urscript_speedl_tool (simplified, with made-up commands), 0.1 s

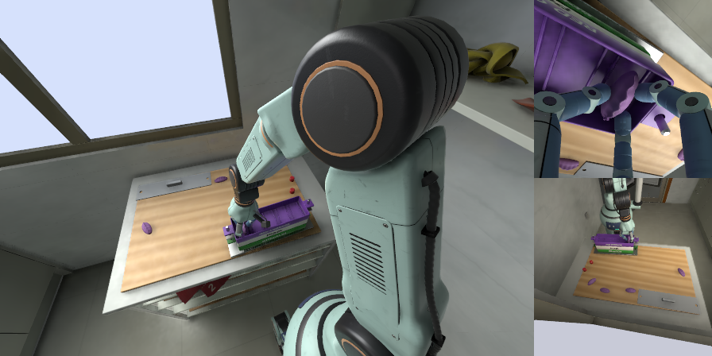R -88 600 297, -14 99 -6, -92 -16 -35, 27, tips 0 -22 146, 19 10 146, -18 10 145. Base. Camera 1552, 0 76 65, 100 0 0

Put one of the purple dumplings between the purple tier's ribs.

speedl(in_tool([-0.001, 0.000, 0.023, 0.00, 0.00, 0.00]), a=5)
rq_move(233)
set_thumb([0.000, -0.014, 0.009])
set_index([0.010, -0.002, 0.006])
set_middle([0.000, 0.000, 0.000])
set_base([0.000, 0.000, 0.00])
